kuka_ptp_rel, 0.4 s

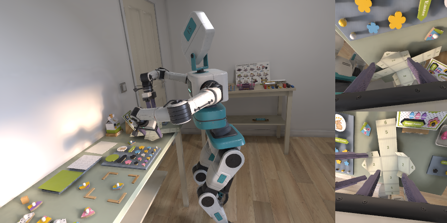R joints 105 19 -91 97 -71 88 -87, 406 -16 992, -6 8 -99, -27 -96 -6, 66. L joints 90 55 -99 104 -54 59 103, 417 106 908, -14 -65 -75, 93 -34 12, 98. Torso joints 331. Base. Camera 267 1195 1377, 3 -96 -29, -99 1 -12

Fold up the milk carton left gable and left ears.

R: PTP_REL {A1 -2.16, A2 -4.41, A3 -2.62, A4 0.65, A5 -6.30, A6 -0.80, A7 -7.40}
R: GRIP(53.8)
L: PTP_REL {A1 -3.95, A2 5.97, A3 0.09, A4 1.79, A5 4.26, A6 -6.47, A7 4.57}
